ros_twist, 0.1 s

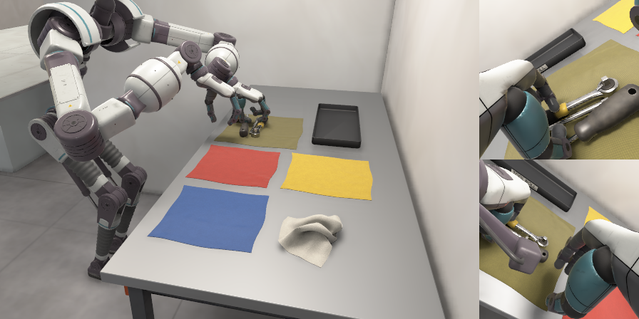R 655 -163 943, 0 0 -100, 100 2 0, 45, tips 21 26 153, 30 91 155, 6 91 154. L 746 -10 878, 20 0 -98, -98 -6 -20, 12, tips 24 -34 133, 27 -79 135, 8 -54 92. Base. Camera 1040 -1446 1435, -22 87 -44, 97 24 0

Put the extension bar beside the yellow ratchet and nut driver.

right_twist: {linear: {x: 0.000, y: 0.000, z: 0.000}, angular: {x: 0.00, y: 0.00, z: 0.00}}
right_gripper: {position: 0.045}
right_thumb: {thumb_x: 0.000, thumb_y: 0.000, thumb_z: 0.000}
right_index: {index_x: 0.000, index_y: 0.000, index_z: 0.000}
right_middle: {middle_x: 0.000, middle_y: 0.000, middle_z: 0.000}
left_twist: {linear: {x: -0.005, y: 0.004, z: 0.041}, angular: {x: 0.00, y: 0.00, z: 0.00}}
left_gripper: {position: 0.013}
left_thumb: {thumb_x: 0.003, thumb_y: -0.022, thumb_z: 0.000}
left_index: {index_x: 0.000, index_y: 0.000, index_z: 0.000}
left_middle: {middle_x: 0.000, middle_y: 0.000, middle_z: 0.000}
cmd_vel: {linear: {x: 0.000, y: 0.000}, angular: {z: 0.00}}
